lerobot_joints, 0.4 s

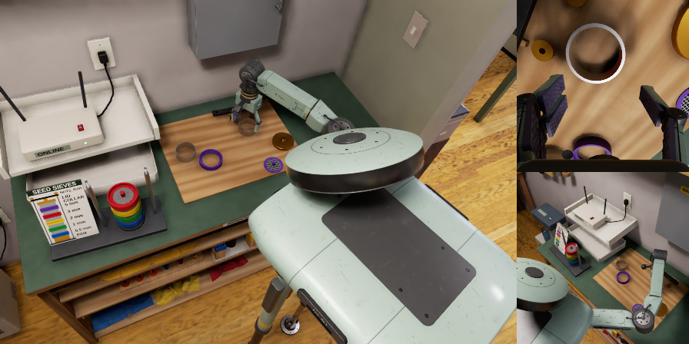R joints 74 96 -83 91 -83 97 -88, 708 -255 883, -1 1 -100, -96 -28 0, 88. Torso joints 617. Base. Camera -50 462 1975, 40 -44 -80, -64 -76 11
{"j1.pos": 73.8, "j2.pos": 96.4, "j3.pos": -82.8, "j4.pos": 90.8, "j5.pos": -82.8, "j6.pos": 97.2, "j7.pos": -88.3, "grip.pos": 73, "t1.pos": 617.2, "forward.pos": 0.0, "left.pos": 0.0, "turn_left.pos": 0.0}

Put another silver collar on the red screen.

{"j1.pos": 72.2, "j2.pos": 95.0, "j3.pos": -84.8, "j4.pos": 84.3, "j5.pos": -85.3, "j6.pos": 95.5, "j7.pos": -93.5, "grip.pos": 73, "t1.pos": 617.2, "forward.pos": -0.2, "left.pos": 0.1, "turn_left.pos": 0.0}
